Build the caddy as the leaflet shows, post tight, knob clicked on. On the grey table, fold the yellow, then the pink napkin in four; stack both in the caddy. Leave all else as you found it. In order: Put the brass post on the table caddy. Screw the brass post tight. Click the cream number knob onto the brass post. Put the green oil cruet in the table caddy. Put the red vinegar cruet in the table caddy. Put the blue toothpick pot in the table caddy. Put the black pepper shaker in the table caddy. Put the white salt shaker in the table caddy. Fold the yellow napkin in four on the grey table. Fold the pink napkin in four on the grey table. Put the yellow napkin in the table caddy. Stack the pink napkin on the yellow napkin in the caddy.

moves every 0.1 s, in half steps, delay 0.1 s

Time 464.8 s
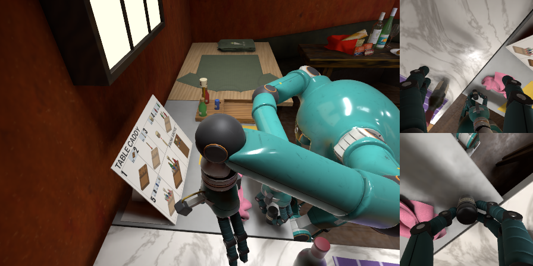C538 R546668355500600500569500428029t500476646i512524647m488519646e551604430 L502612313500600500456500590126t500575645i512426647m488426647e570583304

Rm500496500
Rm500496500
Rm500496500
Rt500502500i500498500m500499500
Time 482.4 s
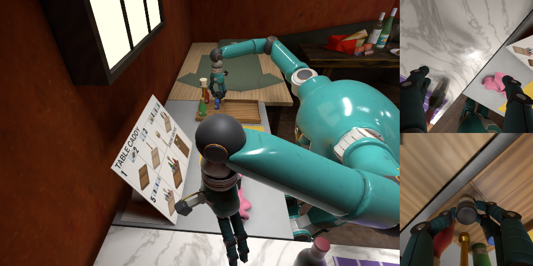C538 R516663546501600499569498428023t500478645i512522646m488514646e588599562 L502612313500600500456500590126t500575645i512426647m488426647e570583304

R503502500i500489497m500491497
R504500501
R503500503
R503500503
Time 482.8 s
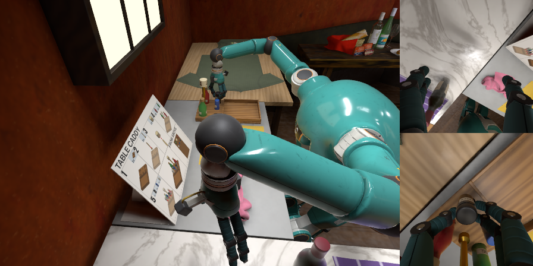C538 R516663546501600499569498428023t500478645i512522646m488513646e588599562 L502612313500600500456500590126t500575645i512426647m488426647e570583304

R504498501
R503498497
R500502497
hold
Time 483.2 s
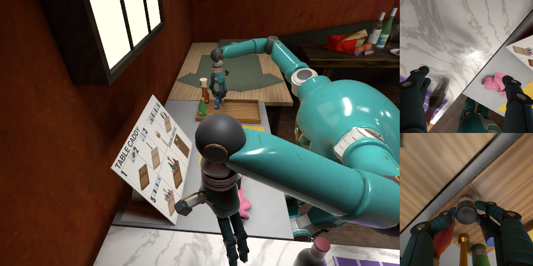C538 R517662546501600499569498428023t500478645i512522646m488513646e589599562 L502612313500600500456500590126t500575645i512426647m488426647e570583304

R500504500
hold
R499504502
R499502502
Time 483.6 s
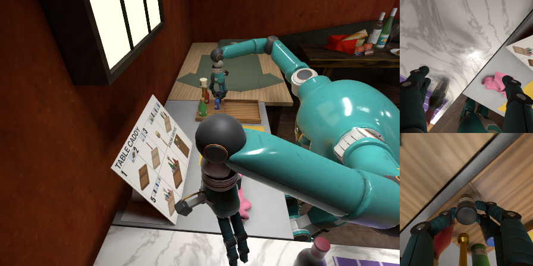C538 R516663546501600499569498428023t500478645i512522646m488513646e589599562 L502612313500600500456500590126t500575645i512426647m488426647e570583304

R503500500
hold
hold
R501498498
R503498497
